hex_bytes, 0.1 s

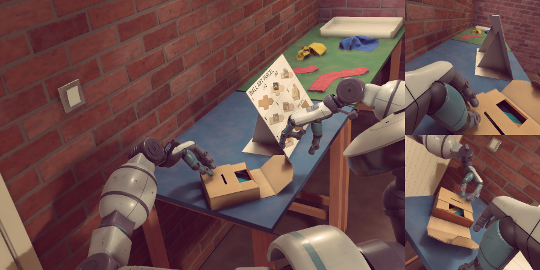R 222 732 1195, -26 96 4, -96 -26 13, 51, tips 23 9 154, 22 106 155, 9 54 93. L -81 768 1176, 66 75 -4, -14 6 -99, 10, tips 21 -43 153, 30 -73 154, 6 -73 155. Base. Camera 847, -6 47 88, 99 13 0

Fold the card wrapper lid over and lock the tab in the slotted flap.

7BD75586A7EF801803939800800800800800800800800800800800800800800800DD7800800800800800800800800800800800800
